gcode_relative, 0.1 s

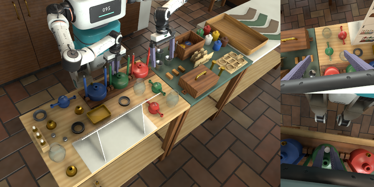R 276 -31 54, 0 0 -100, 0 100 0, 22. L 495 140 229, 26 0 -97, 0 -100 0, 128. Base. Camera 1107 -633 1059, -45 47 -76, 63 77 10

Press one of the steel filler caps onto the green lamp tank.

T1 G91 G1 X0.0 Y0.0 Z0.0 A0.0 B0.0 C0.0 S36.9
